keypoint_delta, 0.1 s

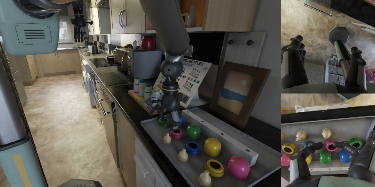R 106 339 503, -1 100 -1, -41 0 91, 24, tips 0 -22 129, 23 103 129, 0 19 130, -23 102 129. L -410 31 1101, 0 100 1, 63 1 -77, 126, tips 0 76 145, 23 -74 147, 0 -74 147, -23 -74 147. Base. Camera 1331, 0 37 93, 100 0 0

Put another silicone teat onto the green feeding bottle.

R503515495503499495499499503t500500500i500501500m500500500r500500500 L500500501500500499500501499 B500500500
